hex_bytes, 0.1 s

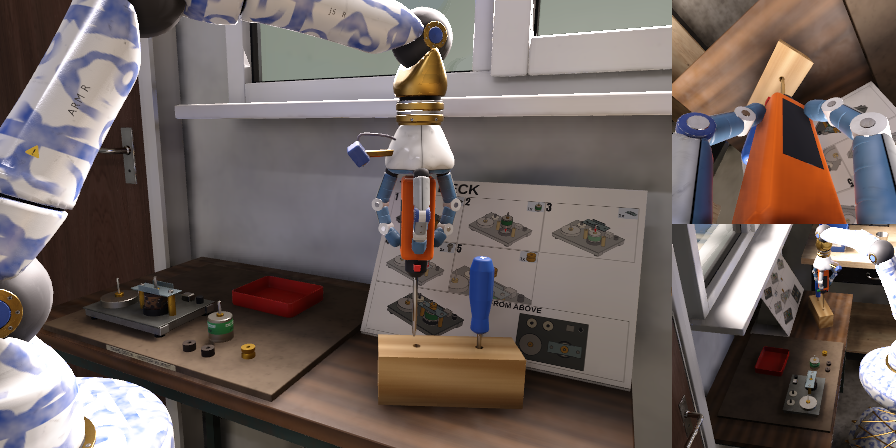R 107 157 650, 0 100 -1, 7 1 100, 41, tips 0 -27 146, 26 14 146, -25 13 146. Base. Camera 377, 0 20 98, 100 1 0

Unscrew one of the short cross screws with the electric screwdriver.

8DC85579F800800800D05800800800800800800800800800800800800
